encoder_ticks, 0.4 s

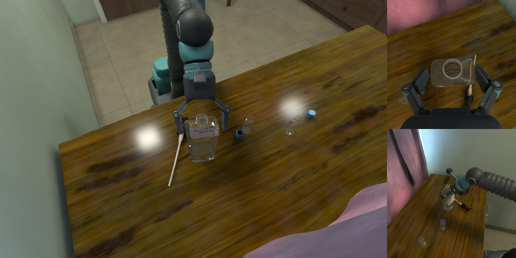R joints 13 -11 94 -7 54 10, 538 -130 134, 65 -25 -72, -35 -93 0, 96. Torso joints 86. Camera 788 -257 578, -50 20 -84, 43 90 -4
2192,1922,3114,1969,2660,2163,96,86

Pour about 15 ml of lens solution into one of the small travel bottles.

2192,1922,3114,1969,2660,2163,72,86
